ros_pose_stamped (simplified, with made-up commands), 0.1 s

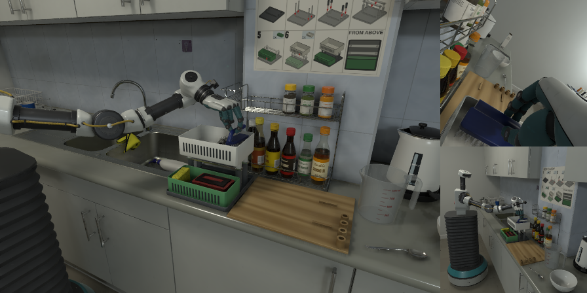R 564 -671 1071, 2 -37 -93, -3 -93 37, 9, tips 16 33 124, 23 57 126, 7 58 125, -10 43 56, -22 42 51. Base. Camera -201 -1124 1376, 77 52 -38, 55 -83 -1
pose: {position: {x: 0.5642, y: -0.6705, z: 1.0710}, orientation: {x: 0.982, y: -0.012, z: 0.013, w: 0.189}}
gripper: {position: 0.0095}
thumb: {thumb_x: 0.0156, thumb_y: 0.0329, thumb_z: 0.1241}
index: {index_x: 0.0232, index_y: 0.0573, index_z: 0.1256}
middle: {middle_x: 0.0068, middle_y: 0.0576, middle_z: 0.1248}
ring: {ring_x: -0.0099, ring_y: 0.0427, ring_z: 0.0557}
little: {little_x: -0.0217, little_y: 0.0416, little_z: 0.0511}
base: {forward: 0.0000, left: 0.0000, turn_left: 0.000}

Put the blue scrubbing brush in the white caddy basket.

pose: {position: {x: 0.5631, y: -0.6707, z: 1.0497}, orientation: {x: 0.982, y: -0.012, z: 0.013, w: 0.189}}
gripper: {position: 0.0000}
thumb: {thumb_x: 0.0181, thumb_y: 0.0518, thumb_z: 0.1179}
index: {index_x: 0.0215, index_y: 0.0474, index_z: 0.1220}
middle: {middle_x: 0.0060, middle_y: 0.0490, middle_z: 0.1209}
ring: {ring_x: -0.0100, ring_y: 0.0430, ring_z: 0.0553}
little: {little_x: -0.0210, little_y: 0.0407, little_z: 0.0518}
base: {forward: 0.0000, left: 0.0000, turn_left: -0.001}
